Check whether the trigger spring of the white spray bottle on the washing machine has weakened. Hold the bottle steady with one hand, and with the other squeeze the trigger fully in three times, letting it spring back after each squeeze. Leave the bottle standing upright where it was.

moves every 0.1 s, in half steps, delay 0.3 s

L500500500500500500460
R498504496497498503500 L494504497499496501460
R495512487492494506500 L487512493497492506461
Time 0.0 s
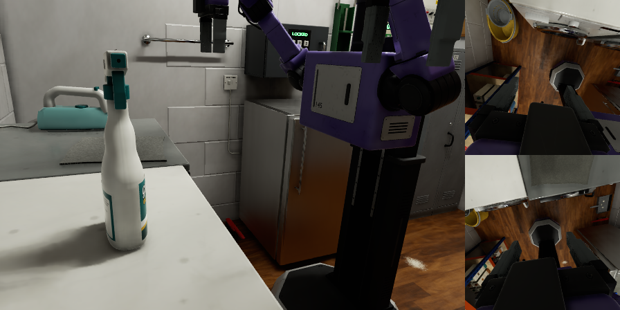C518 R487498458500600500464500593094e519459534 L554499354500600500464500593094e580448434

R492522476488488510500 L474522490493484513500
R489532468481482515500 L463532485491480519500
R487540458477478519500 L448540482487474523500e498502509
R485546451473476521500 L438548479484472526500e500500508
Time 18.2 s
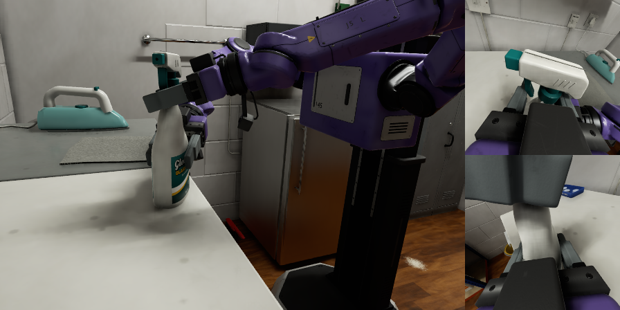C518 R472545383488531406401500512060e503500510 L465519387407534513512495599053e596473370

hold
hold
L515494489492498500500
L530490482490498499500
L549486482
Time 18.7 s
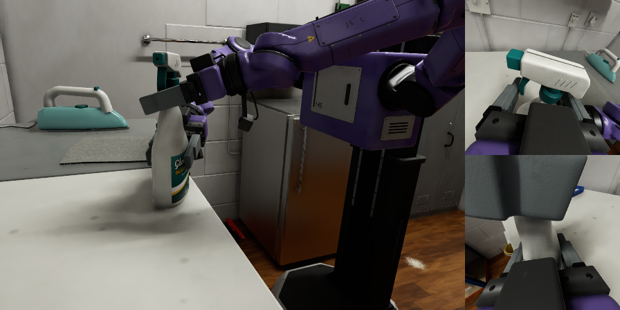C518 R472545383488532406401500512060e503499510 L466519387407534513512496599083e595473370

L556486489497500500500
L551488506
L538492524
L522496526
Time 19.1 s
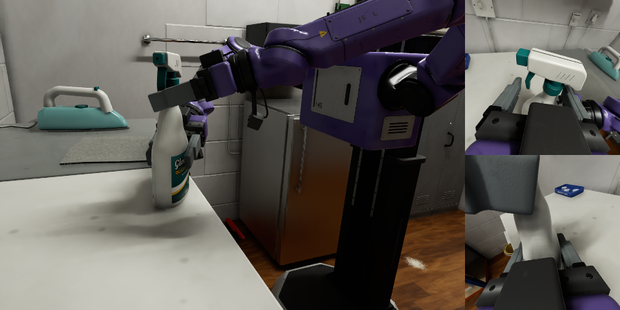C518 R472545383488531406401500512060e503499510 L471518384407534511511500599083e600471371

hold
hold
L501498501500500500460
L500498500500500500460
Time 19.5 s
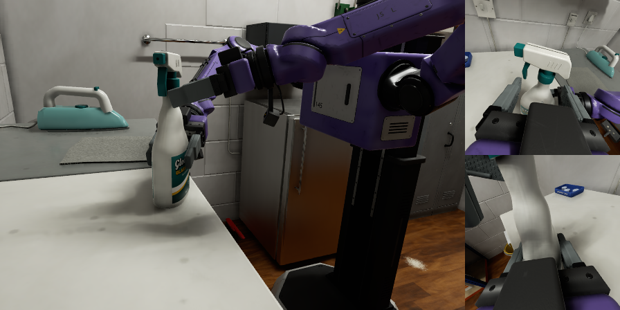C518 R472545383488532406401500512060e503499510 L477516387407534511511500599083e606469371

L500498500500500500460
L499500501
L500500500500500500463
hold
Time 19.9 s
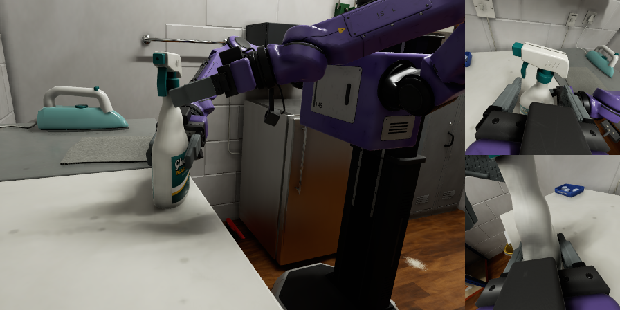C518 R472545383488532406401500512060e503499510 L477516387407534511511500599083e607468372

L499500501
L483506504
L465512506
L451518506
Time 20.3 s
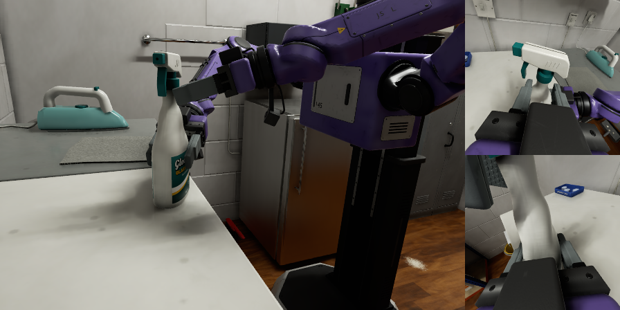C518 R472545383488532406401500512060e503499510 L477516387407534511511500599041e607468372

L447520508
L454518506
L465512506
L478508504
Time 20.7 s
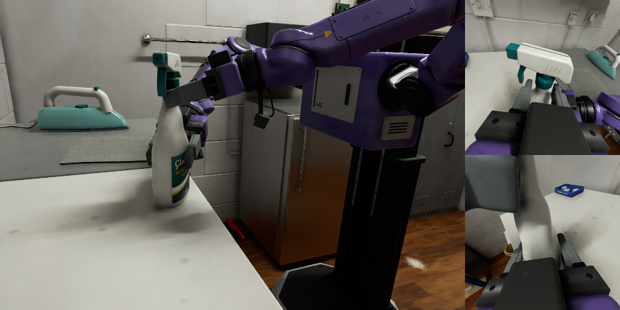C518 R472545383488532406401500512060e503499510 L471518388407534511511500599041e602469372

hold
hold
R500498500497500500534 L500498500500500500460
hold
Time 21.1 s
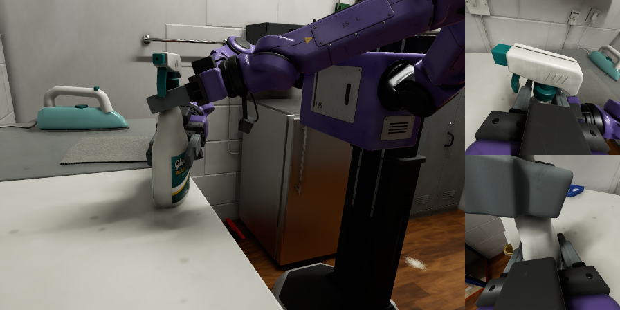C518 R472545383488532406401500512060e503499510 L466521389407534511511500599041e595471372

hold
hold
hold
hold
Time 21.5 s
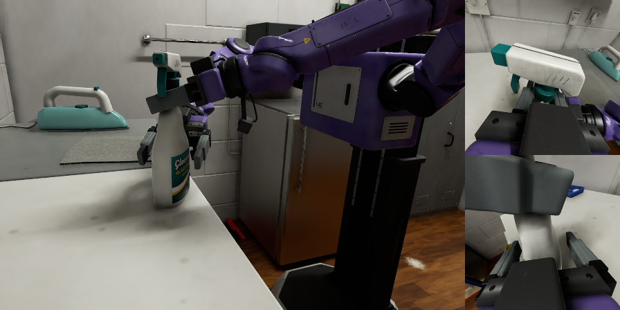C518 R472545383488531406401500512094e503500510 L465521389407534511511499599035e594471372

hold
hold
L501496501
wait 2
R502494521 L501488501
R505486545 L501480501
R509476573 L498474490499494501500
R513466593500498500500 L493472478499488501500
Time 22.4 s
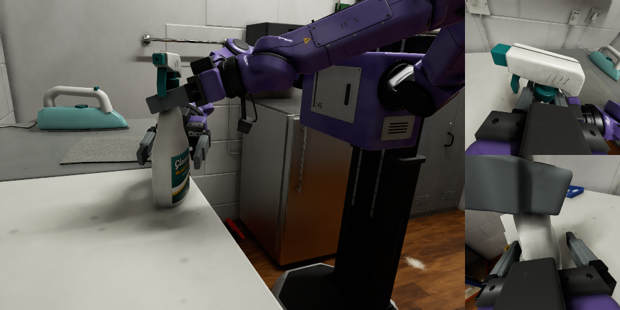C518 R472545383488531406401500512094e502500511 L465521389407534511511499599035e594471372

R516458601 L487476455499478501500
R517454603 L480480433500472500500
R517452591 L474484413500464500500
R513452580 L470490402500460500500
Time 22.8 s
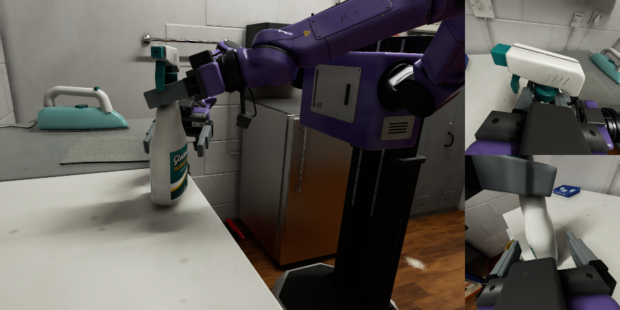C518 R473543393488531406401500513094e497501523 L465518387406534508509500600035e594469373

R511456562 L470494397500456500500
R509466543 L471498395499456499500
R507478525 L475500403500458500500
L478502415499462501500
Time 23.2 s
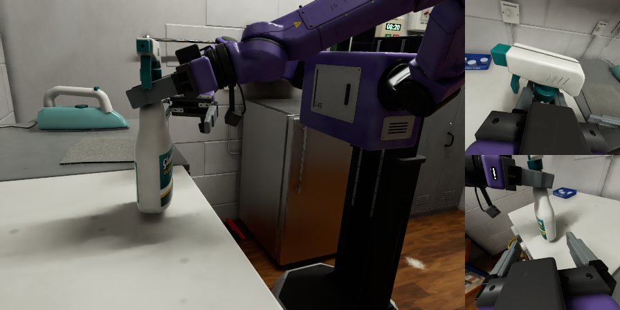C518 R475534410489531405401500512094e495497540 L460516372407534489488500599035e589464380

L483506436499472501500
L491508457500480500500
L498512476500488500500
L501514490e487510499
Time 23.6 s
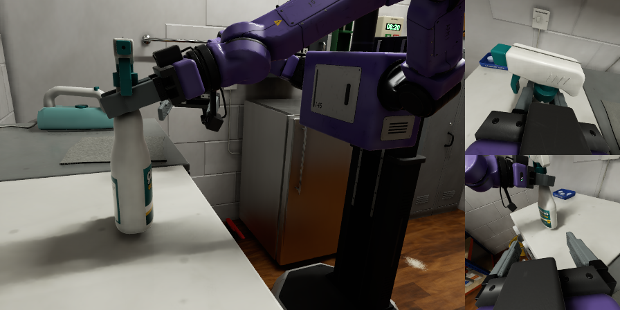C518 R476531414489531406401500512094e496492546 L455517358411534470468500595035e579462389

L503510497e495508493
Le500504494
hold
hold
